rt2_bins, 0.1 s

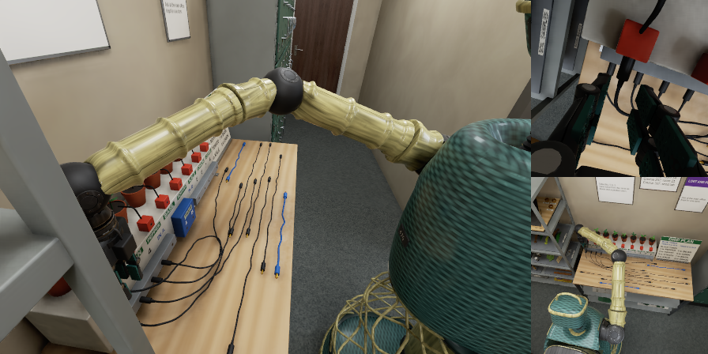R 809 254 194, 0 -1 -100, 8 -100 1, 31. Base. Camera 487 494 652, 13 -82 -55, -98 -17 3

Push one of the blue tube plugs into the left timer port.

0 114 117 125 129 129 144 171 128 128 128
